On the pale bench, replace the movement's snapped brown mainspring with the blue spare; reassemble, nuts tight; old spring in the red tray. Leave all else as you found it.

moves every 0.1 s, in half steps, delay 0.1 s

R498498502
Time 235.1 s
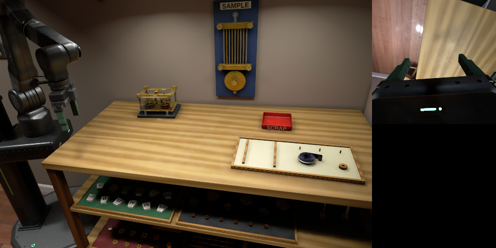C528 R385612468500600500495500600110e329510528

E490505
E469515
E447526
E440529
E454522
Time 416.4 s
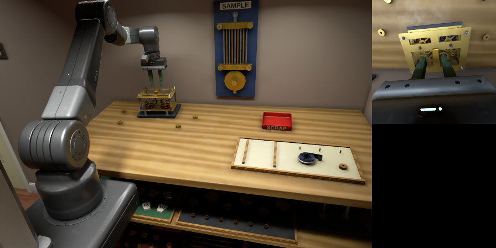C528 R454618559501600500402501520034e426528476

hold
hold
hold
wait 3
R501498496
hold
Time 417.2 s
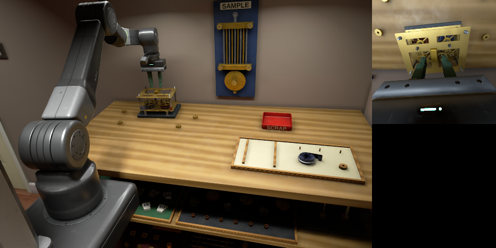C528 R454618560500600500402500520034e426528476

hold
hold
R500510500500500500492
R500520500
R500526497
R500524497
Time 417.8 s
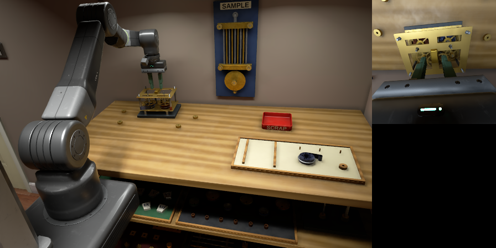C528 R454621560500600500402500520034e426530477

R500518497
R500510497
hold
hold
hold
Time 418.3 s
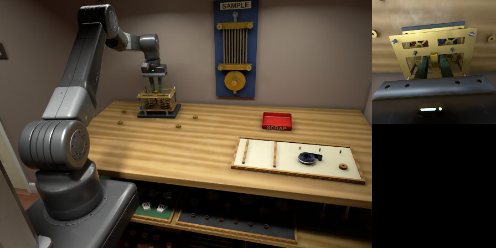C528 R454625560500600500402500520026e426531478

R500498500500500500474
hold
hold
hold
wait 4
R500490497
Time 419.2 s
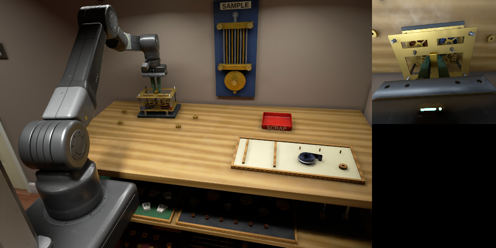C528 R454625560500600500402500520016e426531478

R500482497
R500470497
R499462493
R496452479
R492446460
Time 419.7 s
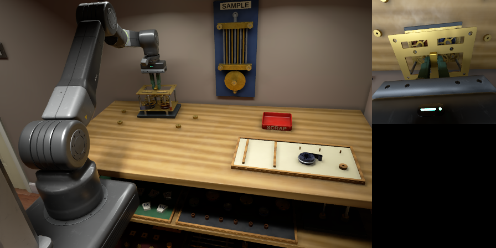C528 R453618558500600500402500520016e425526475

R488440436
R484440418
R479450399
R478468390
R478498392
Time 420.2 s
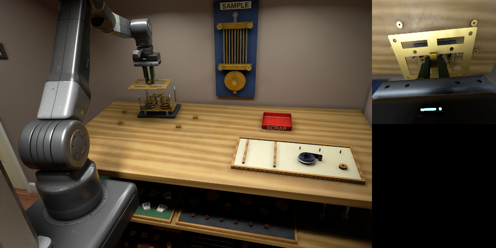C528 R449605536500600501402500520016e422505457

R481528404
R483558424
R488576439
R490596453
R493606465
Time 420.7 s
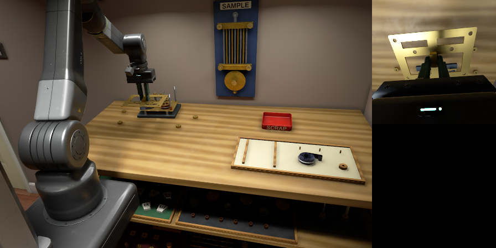C528 R445622516500600500402500520016e421501452

R497608477
R499600487
R499582493
R499562496
R500540497
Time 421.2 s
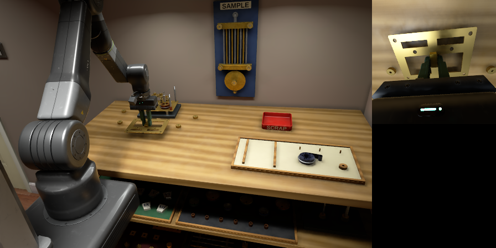C528 R444648513500600500402500520016e422513465

R500524497
R500510497
R500504497
hold
hold
R500498500
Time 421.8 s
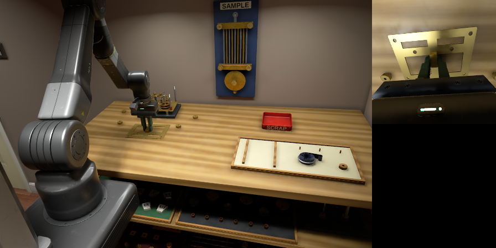C528 R444651513500600500402500520016e422515467

hold
hold
R500498497
R500496497
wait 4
R500498500500500500510
hold
hold
hold
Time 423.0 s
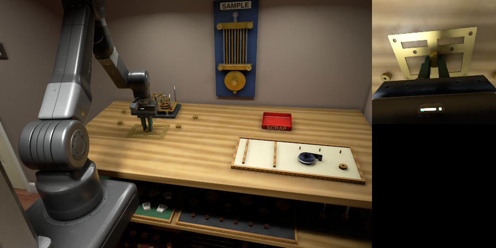C528 R444651514500600500402500520016e422515467

hold
hold
R500500497
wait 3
R500492497500500500494
R500482497
R500458500
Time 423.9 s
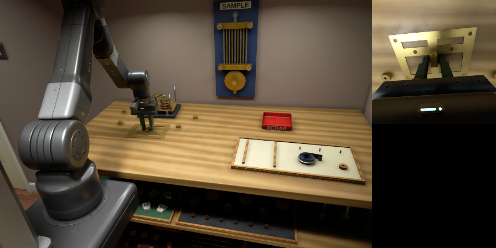C528 R444650513500600500402500520020e422514466

R501436504500504500500
R503414520500510500500
R503402540500518500500
R505404565500524500500
R508416585500528500500
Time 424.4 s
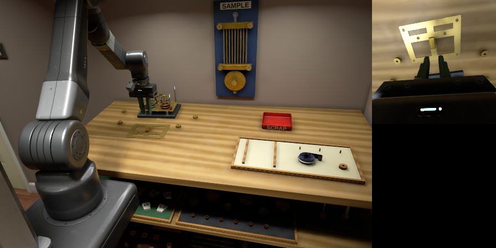C528 R445628522500600500405500532020e421506458

R509436603500532500500
R511454613500532500500
R512472617500528500500
R512484615503524500500
R511498599503518500500
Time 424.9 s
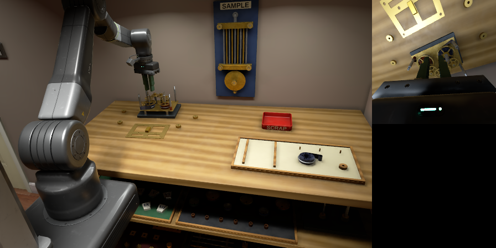C528 R448616552500600500417501556020e423520471

R508508579
R505514554
R503514534500502500500
R501510516
R501508504503500500500
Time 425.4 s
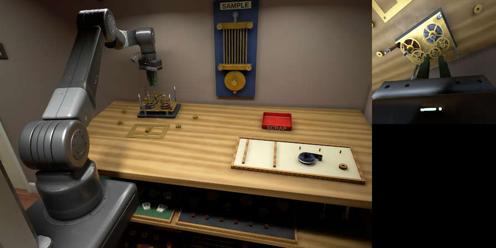C528 R449620566500600499420501560020e424535481

hold
hold
hold
hold
R500508497
R500518497
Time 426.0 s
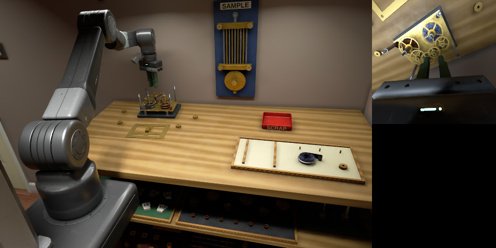C528 R449620566500600501420500560020e424535481

R499532499
R500540500
R500538497
R500526497500500500500
R500512497
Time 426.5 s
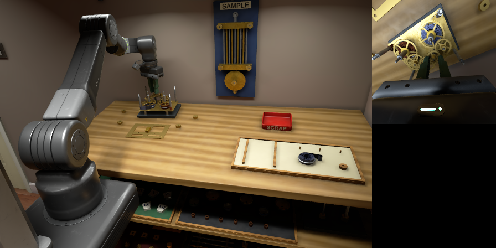C528 R449629566500600500420500560020e424539483

R501506499
hold
R500500497
hold
hold
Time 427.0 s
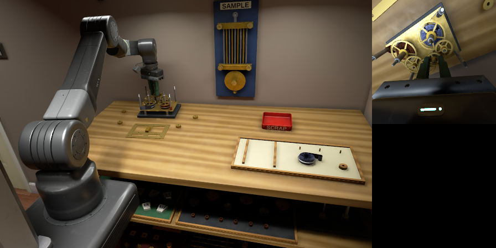C528 R449631566500600500420500560020e424539483

hold
R501498499500500500480
hold
hold
R500498497
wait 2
R500490497
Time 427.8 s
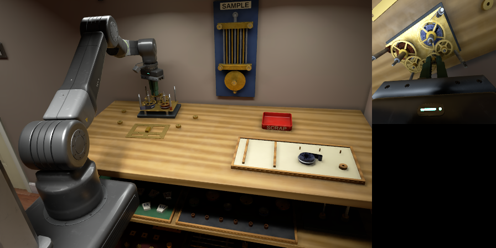C528 R449631566500600500420500560010e424539483

R500480497
R500472497
R500468497
R500464497
R499460496
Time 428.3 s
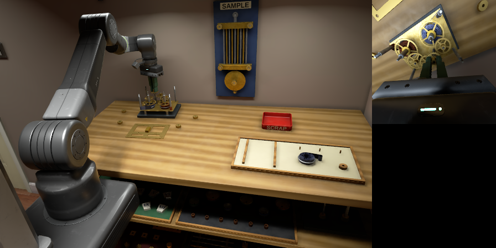C528 R449624566500600500420500560010e424536481

R492456494
R480452494
R453460487
R427474480
R403488473
